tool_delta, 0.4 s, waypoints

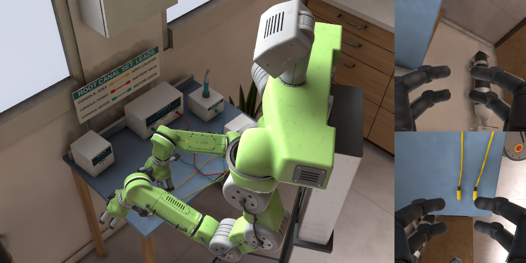R -150 1341 991, -21 98 -4, 67 11 -73, 35, tips 18 -26 131, 18 26 131, -18 26 131, -18 -26 130. L -291 1334 882, -48 85 22, -31 7 -95, 24, tips 18 20 130, 18 -20 131, -18 -20 131, -18 20 131. Base. Camera 1445, 0 73 69, 100 0 0

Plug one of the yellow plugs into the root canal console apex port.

R514495560487521502499i500500500m500500500r500500501 L499501501500500500501i500501500m500500500r500500500 B500500500
